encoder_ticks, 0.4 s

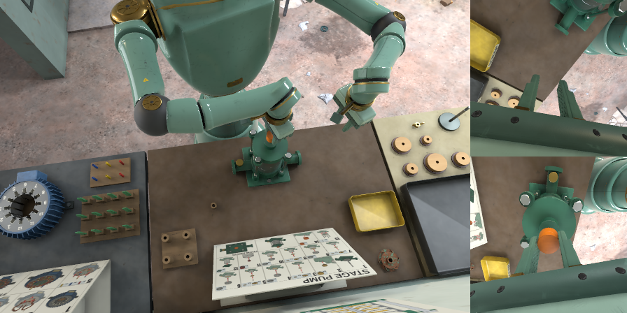R joints 102 11 -97 97 127 -101 22, 416 8 268, 1 -1 -100, -100 -8 -1, 30. L joints 76 40 -60 102 135 -143 -152, 470 211 286, 0 1 -100, -100 -8 0, 30. Torso joints 389. Base. Camera 727 -230 1078, -34 13 -93, 40 92 -2
3208,2175,946,3151,3496,895,2297,30,2914,2501,1366,3212,3589,419,318,30,389,0,0,2048

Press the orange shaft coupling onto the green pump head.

3195,2174,941,3152,3478,904,2296,21,2914,2501,1366,3212,3589,419,318,30,389,0,0,2048
